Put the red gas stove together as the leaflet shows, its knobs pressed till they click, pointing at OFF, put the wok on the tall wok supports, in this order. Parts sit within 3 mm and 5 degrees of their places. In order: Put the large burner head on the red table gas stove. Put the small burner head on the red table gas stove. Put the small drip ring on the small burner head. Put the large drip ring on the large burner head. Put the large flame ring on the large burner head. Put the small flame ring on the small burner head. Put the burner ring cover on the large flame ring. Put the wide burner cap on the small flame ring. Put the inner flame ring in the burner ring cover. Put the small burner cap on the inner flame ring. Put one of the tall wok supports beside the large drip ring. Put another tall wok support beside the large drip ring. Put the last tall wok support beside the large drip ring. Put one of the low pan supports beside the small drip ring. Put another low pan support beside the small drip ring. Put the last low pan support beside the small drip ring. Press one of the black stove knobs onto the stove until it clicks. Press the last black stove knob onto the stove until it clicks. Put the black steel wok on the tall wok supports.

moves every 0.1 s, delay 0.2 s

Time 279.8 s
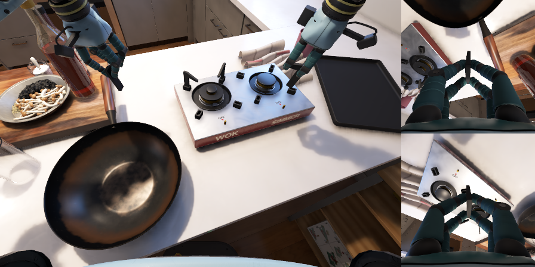C555 R561571351491598516443508418001t519493630i519510630m481510630r481493630e610531281 L448572352509599514402506519001t519508631i519492631m481491631r481508631e397542289 E500555

L568521503493506505500
L568522503493509506500
L567524503495513505500
L565526503497515504500
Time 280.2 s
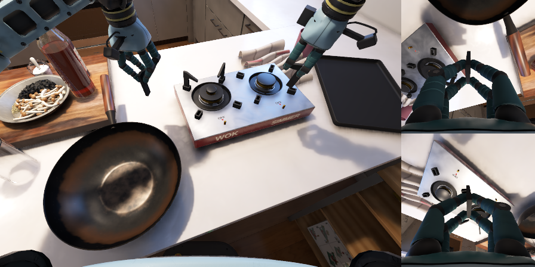C555 R561571351490598516443508418001t519493630i519510630m481510630r481493630e609531280 L467578354505600505402504521001t519508631i519492631m481491631r481508631e411542298 E500555

L560529502499515502500
L552530502500514500500
L538529501501511499500
L524525500501508499500
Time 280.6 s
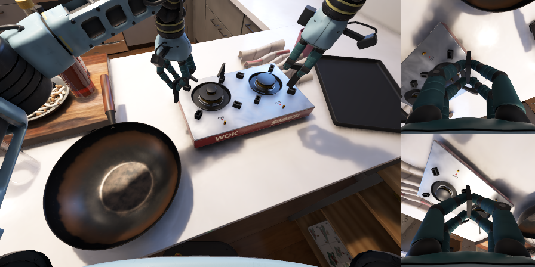C555 R561571351490598516443508418001t519493630i519510630m481510630r481493630e609531280 L490588355499600499407500537001t519509631i519492631m481491631r481508631e434544306 E500555

L511517500
L504509499
hold
hold
